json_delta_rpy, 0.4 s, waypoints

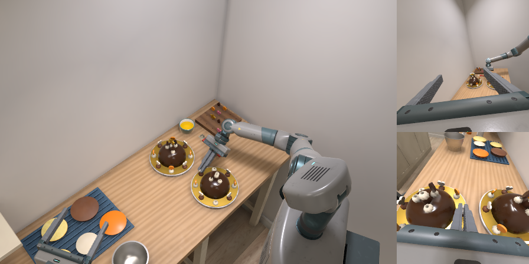R 499 -459 945, 28 66 -69, 92 -39 0, 5. L 684 133 1337, 11 -99 -7, -99 -10 -8, 128. Base. Camera 207 482 2342, 21 -63 -75, -93 -37 5

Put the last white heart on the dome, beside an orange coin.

{"right": {"position": {"x": -0.1, "y": -0.2, "z": -2.8}, "rotation": {"roll": -0.1, "pitch": 0.0, "yaw": 0.0}, "grip": 0.05}, "left": {"position": {"x": -0.1, "y": 0.0, "z": 0.0}, "rotation": {"roll": -0.1, "pitch": -0.1, "yaw": 0.0}}}
